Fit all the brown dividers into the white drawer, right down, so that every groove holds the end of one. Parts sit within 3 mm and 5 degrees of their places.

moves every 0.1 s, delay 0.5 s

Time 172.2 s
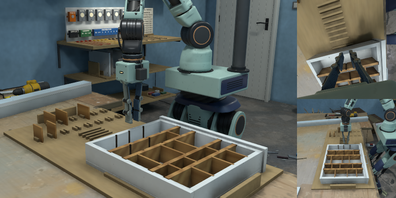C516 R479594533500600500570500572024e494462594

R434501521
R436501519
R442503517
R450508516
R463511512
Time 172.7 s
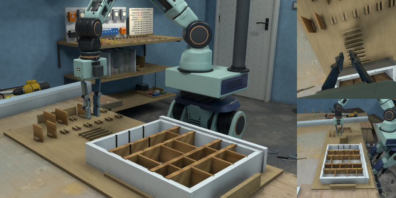C516 R444594544500600501570499572024e481472605

R478512506e489518502
R489511502
R496507500
R500503499
hold
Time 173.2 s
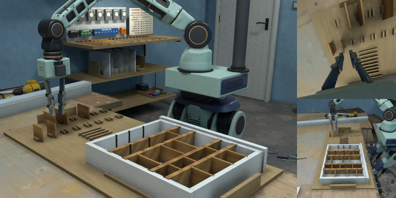C516 R415597553501600501570499572024e470486608

R500500500
hold
hold
hold
R500507500
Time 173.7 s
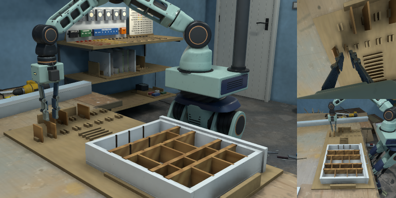C516 R412600554499600501570500572024e468490608

R500513500500501499500
R500519499
R500520499
R501517500
R500511500
R500507500
R500503500500500501476
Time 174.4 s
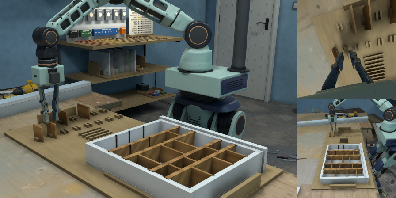C516 R412604554500600501570499571024e467493607

hold
hold
hold
hold
hold
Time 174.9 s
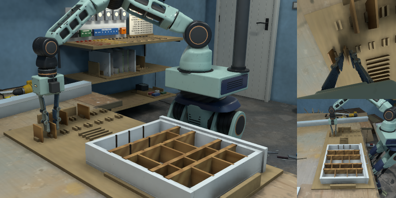C516 R412611554500600501570499571023e465495606

R500499500
R500490500
R500478500
R500464500
R503456499
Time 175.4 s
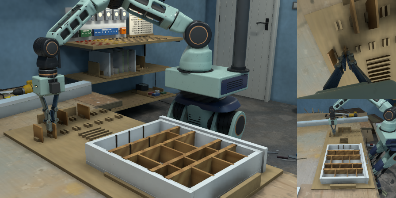C516 R412611554499600501570500571004e465495606

R513456494
R525463487
R539476479
R551489473e518478493
R557497470
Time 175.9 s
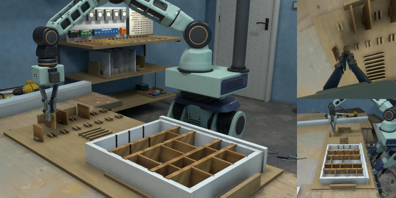C516 R412596553499600501570500571004e470487608

R558499469
R562500467
R561500468
R562500468
R559500469
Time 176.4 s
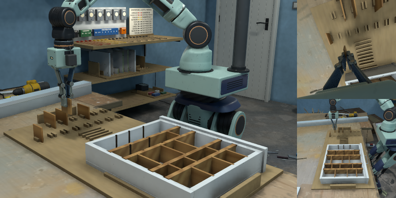C516 R434585542499600501570500571004e480473605

R560500468e514494479
R561500468
R559500470
R556500471
R548501475
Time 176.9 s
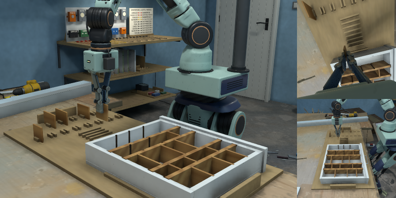C516 R468585525499600501570500571004e491465593

R536502481
R522504488
R511506494
R503505498
hold
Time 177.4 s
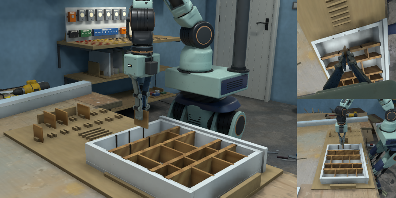C516 R499585509498600501570501571004e500463580

hold
hold
R500501500
hold
R500500500
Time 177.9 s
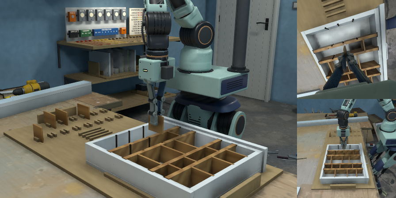C516 R505587506499600500570500571004e501465576

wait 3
R500507500500499499500
R500514500500498499500
R500515500
R500511500
R500508500
